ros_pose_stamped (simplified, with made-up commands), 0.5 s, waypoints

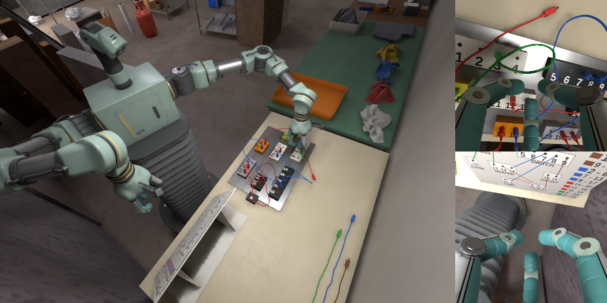R 437 -120 400, 0 0 -100, 0 -100 0, 23, tips 0 -19 146, 17 9 147, -17 10 147. L 467 529 159, 17 -8 -98, 90 -40 19, 20, tips 0 18 147, 15 -9 146, -16 -9 147. Base. Camera 806 -25 947, -53 28 -80, 58 81 -10
right_pose: {position: {x: 0.4369, y: -0.1195, z: 0.4004}, orientation: {x: -1.000, y: 0.001, z: -0.001, w: 0.001}}
right_gripper: {position: 0.0226}
right_thumb: {thumb_x: 0.0000, thumb_y: -0.0189, thumb_z: 0.1463}
right_index: {index_x: 0.0169, index_y: 0.0094, index_z: 0.1466}
right_middle: {middle_x: -0.0169, middle_y: 0.0100, middle_z: 0.1468}
left_pose: {position: {x: 0.4673, y: 0.5285, z: 0.1591}, orientation: {x: 0.834, y: 0.543, z: 0.048, w: 0.082}}
left_gripper: {position: 0.0196}
left_thumb: {thumb_x: 0.0000, thumb_y: 0.0179, thumb_z: 0.1467}
left_index: {index_x: 0.0152, index_y: -0.0092, index_z: 0.1463}
left_middle: {middle_x: -0.0156, middle_y: -0.0087, middle_z: 0.1468}
base: {forward: 0.0000, left: 0.0000, turn_left: 0.000}

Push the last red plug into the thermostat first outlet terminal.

right_pose: {position: {x: 0.4368, y: -0.1195, z: 0.4003}, orientation: {x: -1.000, y: 0.001, z: 0.000, w: 0.001}}
right_gripper: {position: 0.0227}
right_thumb: {thumb_x: 0.0000, thumb_y: -0.0190, thumb_z: 0.1463}
right_index: {index_x: 0.0170, index_y: 0.0094, index_z: 0.1465}
right_middle: {middle_x: -0.0166, middle_y: 0.0098, middle_z: 0.1467}
left_pose: {position: {x: 0.5733, y: 0.5458, z: 0.0951}, orientation: {x: 0.795, y: 0.528, z: 0.161, w: 0.251}}
left_gripper: {position: 0.0200}
left_thumb: {thumb_x: 0.0000, thumb_y: 0.0181, thumb_z: 0.1467}
left_index: {index_x: 0.0157, index_y: -0.0095, index_z: 0.1465}
left_middle: {middle_x: -0.0159, middle_y: -0.0088, middle_z: 0.1470}
